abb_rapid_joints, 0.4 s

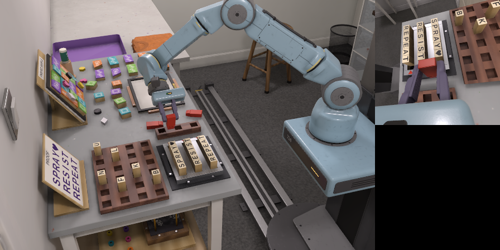R joints 28 50 9 81 14 97 17, 613 -72 95, -4 83 -55, 100 5 0, 27. Torso joints 505. Base. Camera 779 939 794, -18 -79 -58, -97 25 -3
MoveAbsJ [27.6,50.2,8.7,80.6,14.5,97.4,17.2], vmax, fine, tool0;
g_MoveTo 26.8;
Set_torso [505.2];
Set_base [0.0,0.0,0.0];

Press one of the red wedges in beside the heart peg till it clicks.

MoveAbsJ [29.8,57.2,13.5,79.4,19.2,101.7,12.4], vmax, fine, tool0;
g_MoveTo 0.0;
Set_base [0.0,-0.1,0.0];
